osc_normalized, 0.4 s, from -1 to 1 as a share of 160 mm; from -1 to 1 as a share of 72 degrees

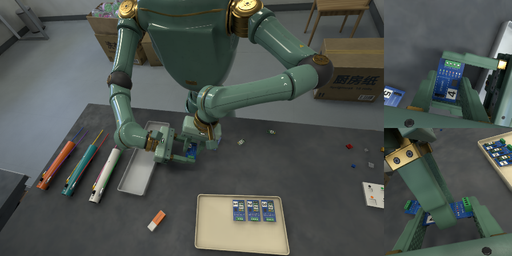R 548 171 69, -24 85 -47, 97 26 -1, 59. L 546 173 82, 30 -35 -89, 24 -87 42, 34. Camera 820 384 664, -49 -34 -80, -36 92 -17

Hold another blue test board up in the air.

[0.000, 0.000, 0.002, 0.000, 0.003, -0.001, 0.11, 0.000, 0.000, 0.000, 0.000, 0.000, 0.000, 0.13]
